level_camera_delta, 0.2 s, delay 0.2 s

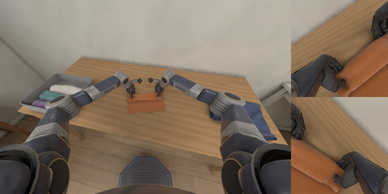R 97 603 506, -7 97 -24, -8 24 97, 25, tips 16 28 123, 21 67 124, 4 70 124, -12 68 122, -27 70 110. L -102 603 498, 8 97 -24, -6 -24 -97, 32, tips 15 -23 124, 21 -69 125, 4 -71 125, -12 -69 121, -28 -70 109. Base. Head 0 52. Camera 1426, 0 79 62, 100 0 0

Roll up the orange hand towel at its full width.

R500503501497500500479t501513497i500493499m500495499r500495500l500495500 L500503501497500500473t502482496i500508499m500506500r500504500l500504500 B500500500 E501500
